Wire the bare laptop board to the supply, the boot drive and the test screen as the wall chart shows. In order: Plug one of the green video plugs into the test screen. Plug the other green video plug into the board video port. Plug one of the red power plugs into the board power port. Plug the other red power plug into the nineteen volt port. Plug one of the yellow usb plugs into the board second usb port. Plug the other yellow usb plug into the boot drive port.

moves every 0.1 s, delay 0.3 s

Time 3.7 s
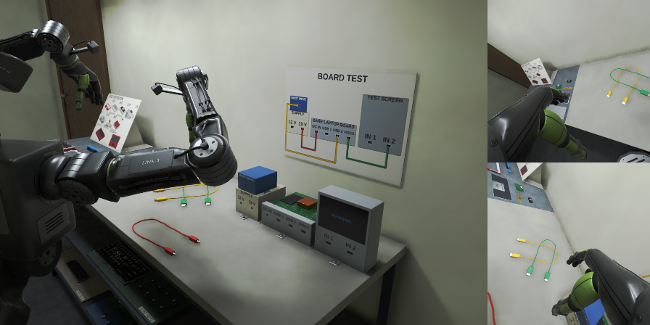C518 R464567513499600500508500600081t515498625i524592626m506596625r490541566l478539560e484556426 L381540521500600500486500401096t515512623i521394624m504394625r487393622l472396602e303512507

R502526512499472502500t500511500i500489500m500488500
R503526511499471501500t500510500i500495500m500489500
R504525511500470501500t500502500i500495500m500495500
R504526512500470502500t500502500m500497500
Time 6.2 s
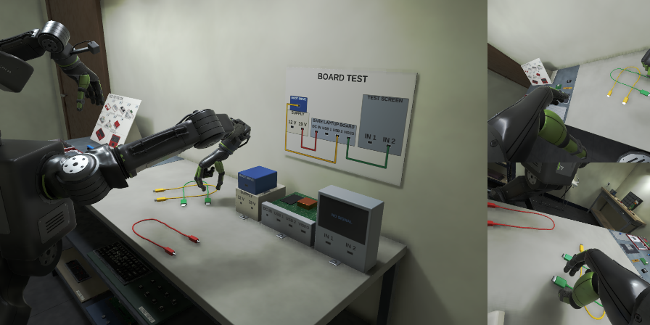C518 R471614533501599488401500490034t515523624i524571626m506571625r490540566l479539560e473550477 L381540521500600500486500401096t515512623i521394624m504394625r487393622l472396602e303512507

R494509501
R492514502501499500500
R492516502501498500500
R494516501
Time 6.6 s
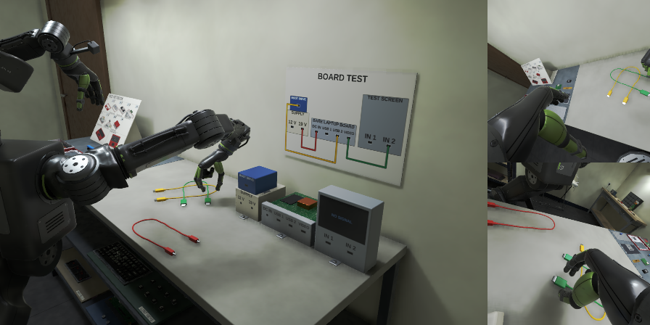C518 R470615534501599488401500489034t515523624i524571626m506571625r490540566l479539560e473550477 L381540521500600500486500401096t515512623i521394624m504394625r487393622l472396602e303512507

R496515500
R498512499
R499507499
R499503499501500500500
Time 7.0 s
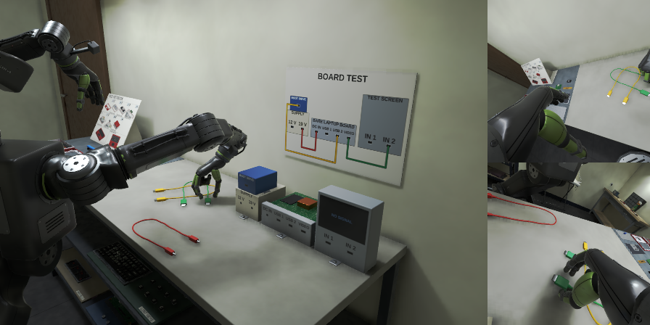C518 R468622535501599489401500487034t515523624i524571626m506571625r490540566l479539560e473552479 L381540521500600500486500401096t515512623i521394624m504394625r487393622l472396602e303512507

hold
hold
hold
Rt500505500i500494500m500497501e498498503
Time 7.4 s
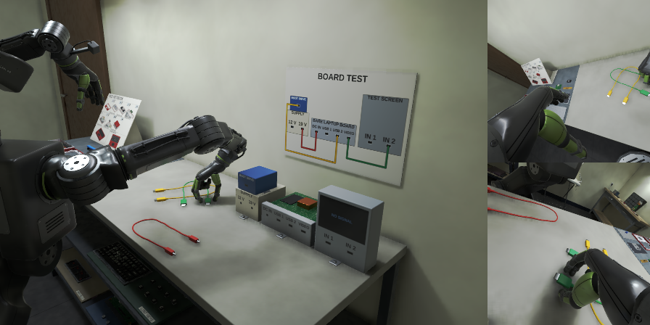C518 R468625535501599489401500487033t515523624i524571626m506571625r490540566l479539560e473554479 L381540521500600500486500401096t515512623i521394624m504394625r487393622l472396602e303512507

R500499500500500501500
R500500500t500505500i500494500m500496501
R500500499499500501500t500504500i500494500m500495500e496498504
R500500499t500504500i500494500m500495500e497499504
Rt500504500i500494500m500495500e499501502
